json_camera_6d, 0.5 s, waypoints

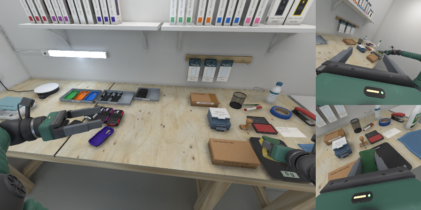R 469 167 540, 31 1 95, 93 22 -30, 45. L -208 39 457, 92 -18 36, 40 32 -86, 110. Base. Head 23 36. Camera 1488, 0 -81 -59
{"right": {"position": [0.469, 0.167, 0.540], "rotation": [0.214, -0.975, -0.059, 0.928, 0.222, -0.300], "gripper": 0.045}, "left": {"position": [-0.208, 0.039, 0.457], "rotation": [-0.037, -0.931, -0.364, 0.398, 0.320, -0.860], "gripper": 0.110}, "base": [0.000, 0.000, 0.000], "head": [0.408, 0.634]}

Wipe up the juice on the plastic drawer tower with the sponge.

{"right": {"position": [0.529, 0.189, 0.501], "rotation": [0.217, -0.974, -0.061, 0.926, 0.225, -0.304], "gripper": 0.043}, "left": {"position": [-0.207, 0.039, 0.456], "rotation": [-0.037, -0.930, -0.365, 0.399, 0.321, -0.859], "gripper": 0.110}, "base": [0.000, 0.000, 0.000], "head": [0.408, 0.634]}
